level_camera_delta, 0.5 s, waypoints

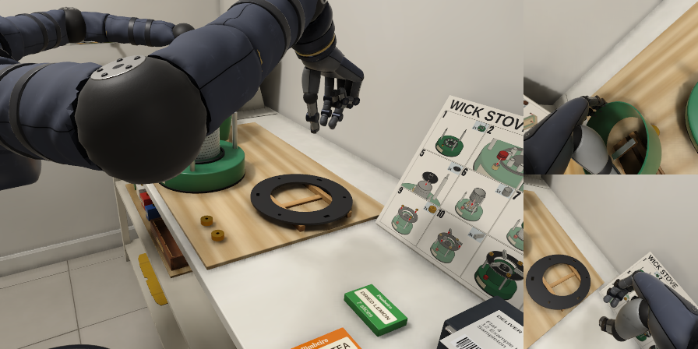R 103 219 658, 0 100 0, 67 0 74, 22, tips 15 28 125, 23 66 126, 6 66 126, -10 40 66, -22 39 60. L -144 370 1213, -17 98 -7, -90 -18 -39, 96, tips 16 25 117, 22 -117 118, 4 -116 121, -13 -112 119, -29 -106 101. Base. Camera 479, 1 43 90, 100 -2 0

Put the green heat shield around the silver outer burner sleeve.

R499499500500500500501t500500500m500500500l500500500 L489474495507500483500t494483505i499522507m500515503r501507502l500500500 B501500500
